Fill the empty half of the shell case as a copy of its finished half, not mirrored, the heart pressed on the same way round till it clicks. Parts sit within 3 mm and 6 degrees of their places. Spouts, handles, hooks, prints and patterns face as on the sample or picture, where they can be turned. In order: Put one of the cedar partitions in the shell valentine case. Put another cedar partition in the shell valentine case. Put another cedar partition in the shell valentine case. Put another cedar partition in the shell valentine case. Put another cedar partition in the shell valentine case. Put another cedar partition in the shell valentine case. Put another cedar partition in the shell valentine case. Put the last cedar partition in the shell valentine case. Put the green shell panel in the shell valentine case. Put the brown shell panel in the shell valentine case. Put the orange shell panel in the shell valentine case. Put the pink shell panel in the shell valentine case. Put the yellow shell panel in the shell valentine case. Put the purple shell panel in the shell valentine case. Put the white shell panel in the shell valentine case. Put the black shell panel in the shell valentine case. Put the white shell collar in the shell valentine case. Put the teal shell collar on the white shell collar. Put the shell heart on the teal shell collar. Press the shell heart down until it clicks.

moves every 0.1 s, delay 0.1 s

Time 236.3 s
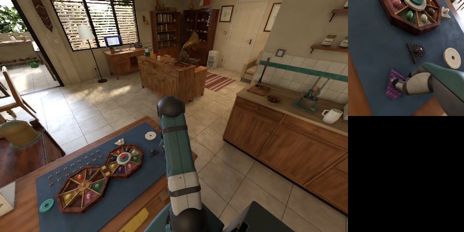C538 R490688390555580475427560533000t553546617i520544619m505540564e494560343

R500488500
R500486500
R500486500
R500488500
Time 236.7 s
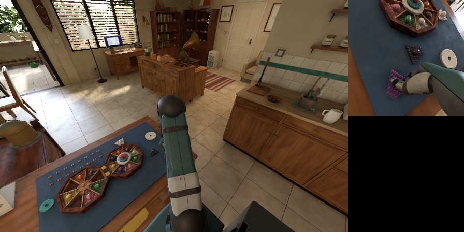C538 R490684390555580475427560533000t553546617i520544619m505540564e495558340

R500493500
hold
hold
hold
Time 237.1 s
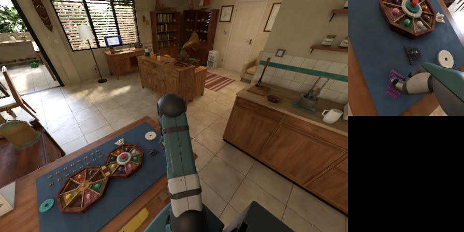C538 R490681390555580475427560533000t553546617i520544619m505540564e495556339

R500496500
R500490500
R500478500
R498468499500499500500
R491465494500496500500
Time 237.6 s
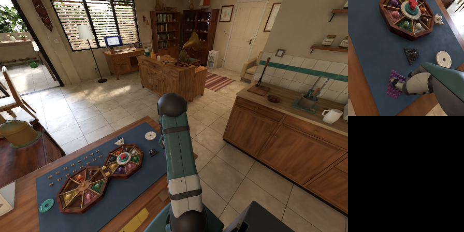C538 R490677390555580475427560533000t553546617i520544619m505540564e496554336

R482470487501492500500
R469482478502486500500
R457492469503481501500
R450499464503477501500
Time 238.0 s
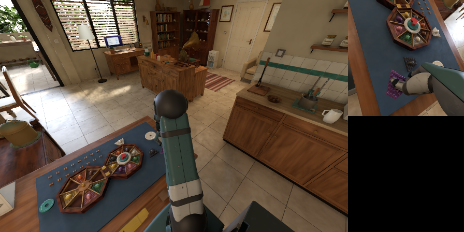C538 R483665385557581483424559526000t552546617i520544619m505540564e494546327

R448500464503475501500
R447501464503474501500
R446501464503474501500
R445501464503474501500
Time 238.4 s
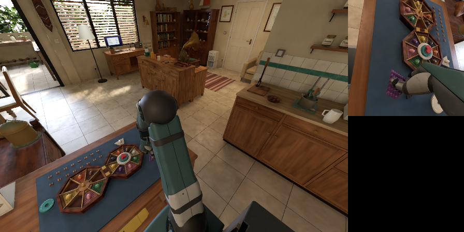C538 R465664374558581504418558504000t552546617i520545619m505540564e486542317

R444501464503474502500
R443501465504474502500
R443501464503474502500
R442501464503475502500
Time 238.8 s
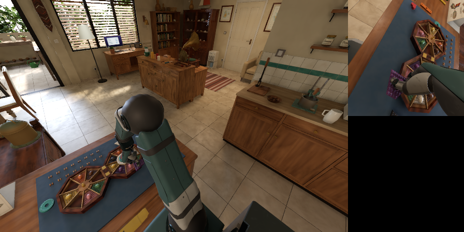C538 R439665359549582531422556473000t553546617i520545619m505540564e477541309

R441501463503475503500
R440501463503476503500
R440501463503477503500
R440501463503478503500
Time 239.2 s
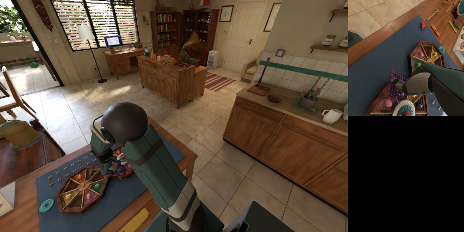C538 R415665345532581549434556450000t553546617i520545619m505540564e468543303

R440501462503478503500
R439501462503478503500
R439501462503479503500
R440501462503481504500
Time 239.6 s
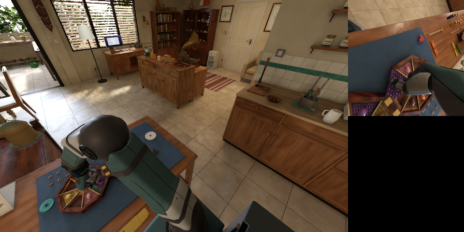C538 R390665331512580559450556434000t553546617i520545619m505540564e458548297

R444501464503483504500
R455503471502487503500
R468506479501490502500
R483512489
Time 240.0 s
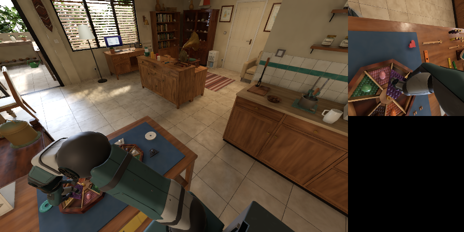C538 R368665318495578563465557426000t553546617i520545619m505540564e448556292

R493518496500498501500
R498517499
R500512499
hold
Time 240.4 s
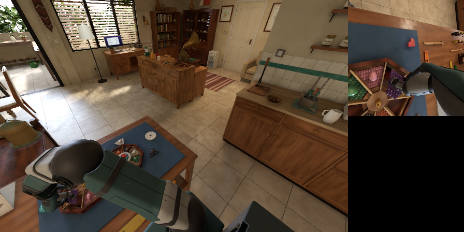C538 R363671315491577563468558425000t553546617i520545619m505540564e443560291

hold
hold
hold
R504505499
R507509497500499500500
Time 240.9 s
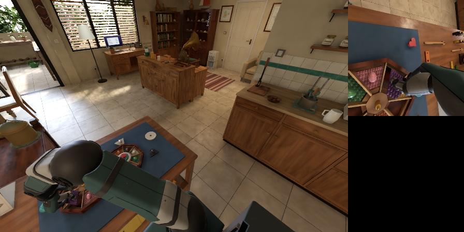C538 R363673315491577563467557425000t553546617i520545619m505540564e443561291

R507510497
R505509498
R503507499
R501505501
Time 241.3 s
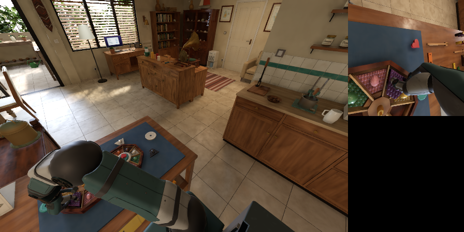C538 R366676314491577563468558425000t553546617i520545619m505540564e442561291

R500502502500501500500
R500502503
R500505502
R500509501
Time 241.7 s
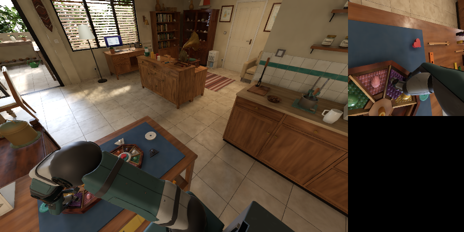C538 R366678314491577563468558425000t553546617i520545619m505540564e442562291

R500510500
R500510499
R501508499
R501505500
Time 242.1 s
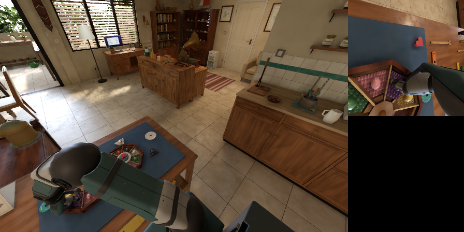C538 R366682314491577563467558425000t552546617i521545619m505540564e440564292

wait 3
R501501500
hold
hold
Rt514488498i500501501
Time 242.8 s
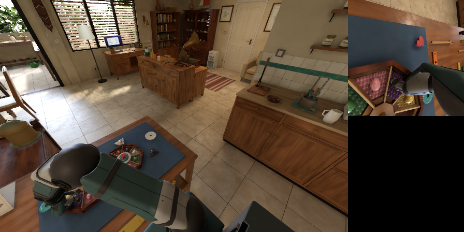C538 R365683314491577563468558425000t552545617i520545619m505540564e440564292

Rt519481497
Rt520475496i500502502
Rt524473492
R505500501t529475485i499500500
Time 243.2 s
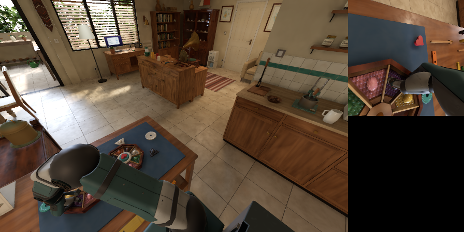C538 R365683314491577563467557425000t560541616i521546620m505540564e440565292

Rt531480480i500500499
Rt518495486i500502500
Rt494514503i501503500
Rt484519510i502503501
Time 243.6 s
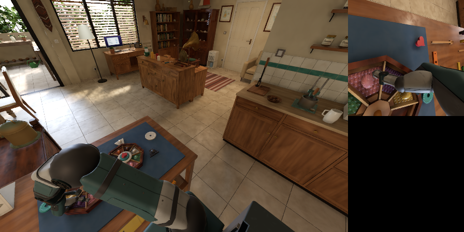C538 R366683314491577563467557425006t592521598i520544619m505540564e440564292

Rt484516509i502504502
Rt488509506i502504503
Rt494508502i500504504
Rt495510500i499503503
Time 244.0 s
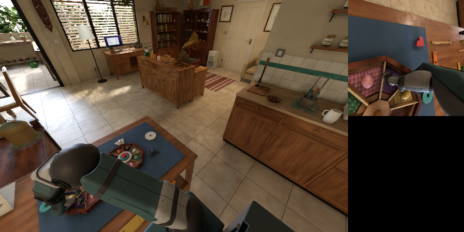C538 R366682314491577563468558425000t576536609i522546620m505540564e440564292

Rt494508501i498501502
Rt492507502i498500500
Rt491506502i498498498
Rt495504501i499500497
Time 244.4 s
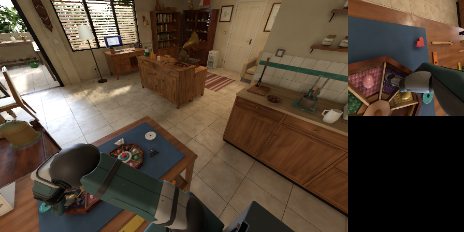C538 R366682314492577563468558425000t571540611i520546622m505540564e439564292

Rt504503496i501503498
Rt508502495i502504499
Rt508502495i502501501
Ri502501503
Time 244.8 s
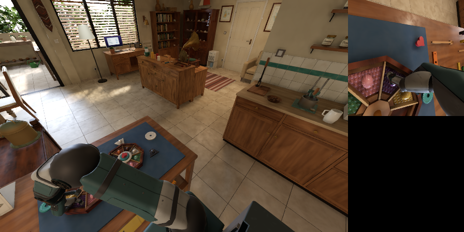C538 R365683314491577563467558425000t570545609i520545617m505540564e440565292

R500500500i501497501
R499499500i500497501
R498497501i499498501
R498495500i499501501
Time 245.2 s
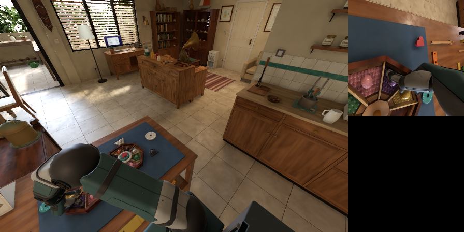C538 R365683314491577563467557425000t575546606i522543619m505540564e440564292

R499491500
R499486500i500502499
R500483500
R500485500
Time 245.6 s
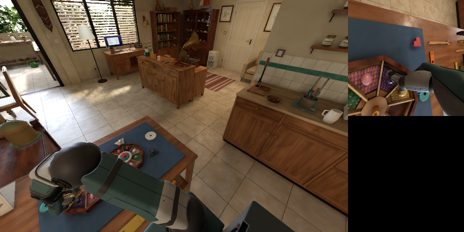C538 R365678314491577563467557425000t575546606i521544620m505540564e441563291

R500489500
R500495501
hold
hold
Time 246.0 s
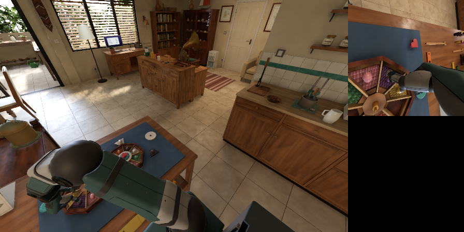C538 R365674314491577563467557425000t575546606i521545619m505540564e443561291

hold
Rt488503506
Rt484501508
Rt486500507
hold
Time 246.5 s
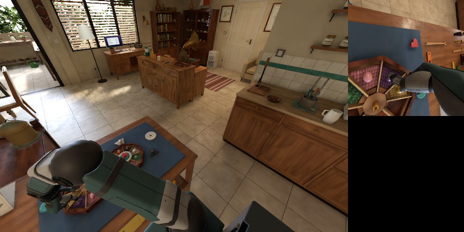C538 R365674314491577563467557425000t566547611i521545619m505540564e443561291

hold
hold
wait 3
R501497504500499500500
R503493510501498499500
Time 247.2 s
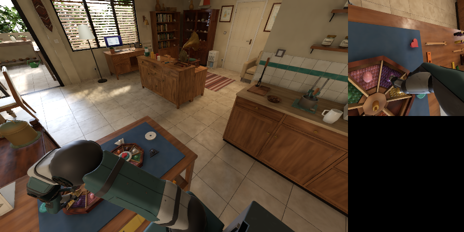C538 R365674314491577563468558425000t559546615i521545619m505540564e443561291

R506487525502495498500
R509484541504492497500
R513487556504489495500
R515493565504487494500
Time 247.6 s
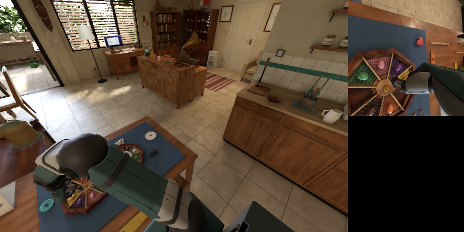C538 R367670324489575565474561425000t559546615i521545619m505540564e445559295

R515497569504486493500
R516498571504485493500
R516498570503485494500
R516499570502486494500
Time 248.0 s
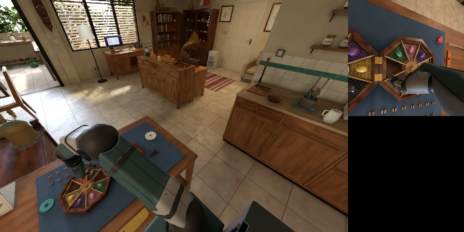C538 R373668350483573566495566425000t559546615i521545619m505540564e447561306

R516499569501485494500
R516500569501485494500
R515500569500484494500
R515500568500484495500
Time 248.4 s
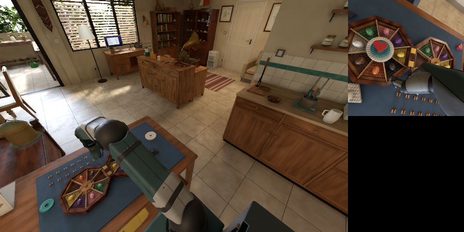C538 R380667382474574562519567428000t559546615i521545619m505540564e448569320

R514500566499484496500
R513501561499485496500
R510504548499488497500
R507508533499492499500
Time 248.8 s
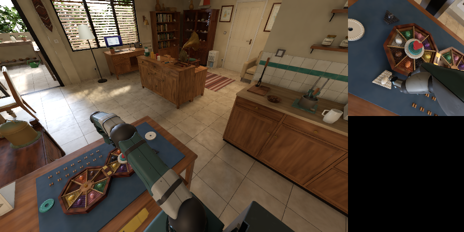C538 R385668405467577555537564433000t559546615i521545619m505540564e449585334

R503514516500495500500
R501520506
R499519501
R499513500
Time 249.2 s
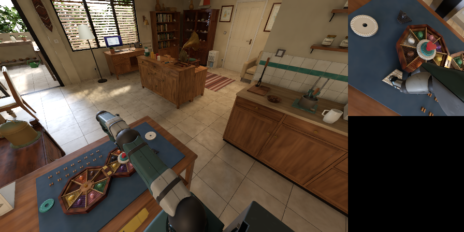C538 R387674413464578551544563436000t559546615i521545619m505540564e450597339

R500505500
hold
R500500500
hold
R500500500500501500500
R501498501500503500500
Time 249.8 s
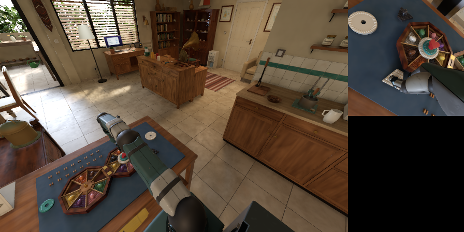C538 R387677413464578552544563436000t559546615i521545619m505540564e449599340

R502496502500507500500
R506494504500517501500
R509493507501528503500
R512494509501539504500
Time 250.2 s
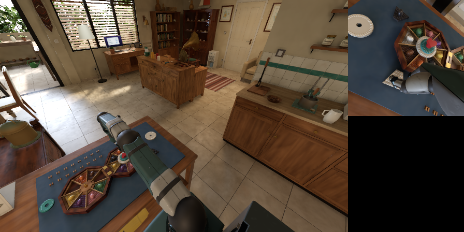C538 R388675414470578556535563431000t559546615i521545619m505540564e450599340

R514497509501546505500
R514500507500549505500
R513501506500550506500
R511502504499550507500
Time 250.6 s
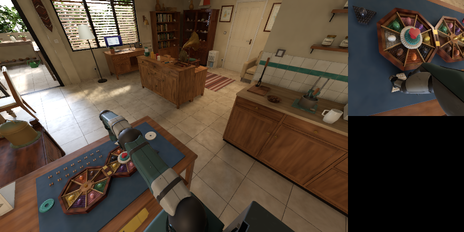C538 R394674418503576565486565425000t559546615i521545619m505540564e451598341

R510502503499550507500
R507502503499550508500
R505502502498550508500
R503501502498549509500
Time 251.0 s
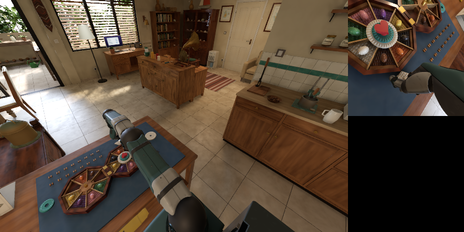C538 R399675419534578552440561449000t559546615i521545619m505540564e453599343

R501502502498549509500
R499502503497549510500
R497502504497549510500
R495501505496548511500
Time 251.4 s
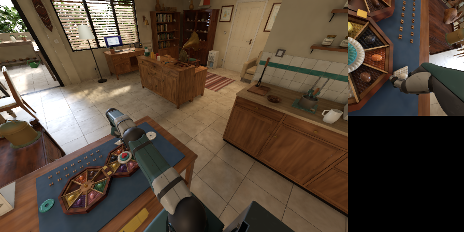C538 R401676419550585519414550501000t559546615i521545619m505540564e454600345

R494501506496547511500
R494500507497542510500
R494500507497536509500
R496500505498524506500
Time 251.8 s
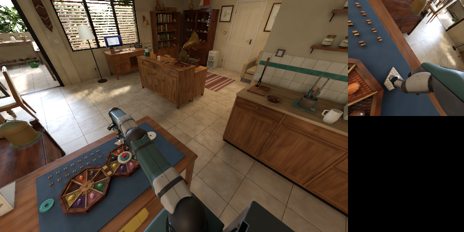C538 R398676420534592481429539559000t559546615i521545619m505540564e456602346

R498501503499513504500
hold
hold
hold
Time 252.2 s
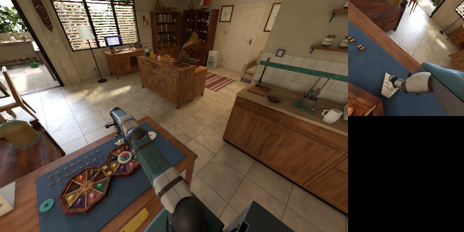C538 R397677421523593472442536573000t559546615i521545619m505540564e457602346

R500502500
R500506499500500500500
R501512499
R501517499
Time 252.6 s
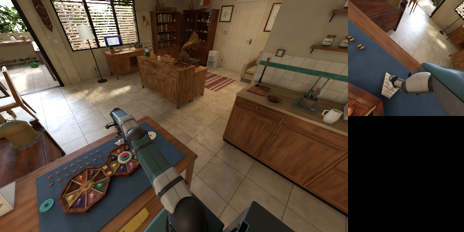C538 R397678421523593472442536573000t559546615i521545619m505540564e456602346

R501519500
R500518500
R500514500
R500511500
